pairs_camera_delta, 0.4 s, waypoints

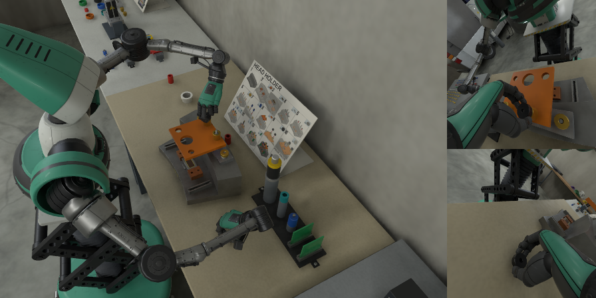R 19 304 1277, 0 67 74, -83 -41 37, 25, tips 16 27 124, 24 66 125, 6 67 124, -10 43 56, -22 42 51. L -61 -127 1397, 2 67 74, 42 -68 60, 25, tips 18 -26 124, 23 -68 125, 5 -65 124, -10 -43 56, -22 -42 51. Base. Camera 1168, -1 -67 -74

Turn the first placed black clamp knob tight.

R: position x=-1 y=+1 z=-1 rotation rx=-0.3 ry=+0.0 rz=+0.0 grip=-15 thumb thumb_x=+3 thumb_y=+33 thumb_z=-13 index index_x=-2 index_y=-16 index_z=-5 middle middle_x=+0 middle_y=-17 middle_z=-7 ring ring_x=+1 ring_y=-1 ring_z=+0 little little_x=+0 little_y=+0 little_z=+0 | L: position x=-2 y=+0 z=+0 rotation rx=+0.2 ry=+4.2 rz=+4.4 grip=-14 thumb thumb_x=-9 thumb_y=-28 thumb_z=-10 index index_x=-1 index_y=+13 index_z=-4 middle middle_x=+1 middle_y=+8 middle_z=-3 ring ring_x=+0 ring_y=+0 ring_z=+0 little little_x=+1 little_y=+1 little_z=+1 | base forward=+0 left=+0 turn_left=+0.0
